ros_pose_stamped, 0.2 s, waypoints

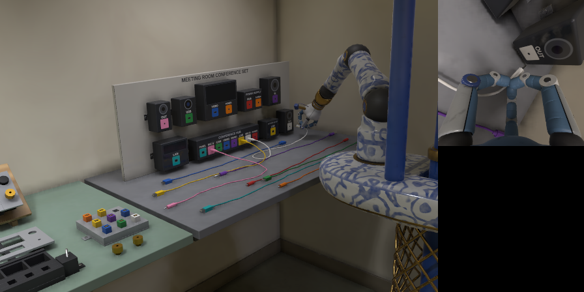R 665 -415 52, 64 -8 -76, 27 -91 33, 1, tips 0 -9 133, 4 3 129, -8 6 133. Base. Camera -556 1262 526, 71 -65 -26, -69 -73 -5
pose: {position: {x: 0.6654, y: -0.4146, z: 0.0516}, orientation: {x: 0.919, y: 0.186, z: 0.328, w: 0.112}}
gripper: {position: 0.0007}
thumb: {thumb_x: 0.0000, thumb_y: -0.0093, thumb_z: 0.1332}
index: {index_x: 0.0043, index_y: 0.0028, index_z: 0.1293}
middle: {middle_x: -0.0084, middle_y: 0.0064, middle_z: 0.1335}
base: {forward: 0.0000, left: 0.0000, turn_left: 0.000}

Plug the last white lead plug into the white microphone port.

pose: {position: {x: 0.6747, y: -0.4143, z: 0.0442}, orientation: {x: 0.914, y: 0.205, z: 0.335, w: 0.103}}
gripper: {position: 0.0000}
thumb: {thumb_x: 0.0000, thumb_y: 0.0017, thumb_z: 0.1252}
index: {index_x: -0.0047, index_y: -0.0032, index_z: 0.1223}
middle: {middle_x: 0.0051, middle_y: -0.0030, middle_z: 0.1215}
base: {forward: 0.0001, left: 0.0000, turn_left: 0.000}
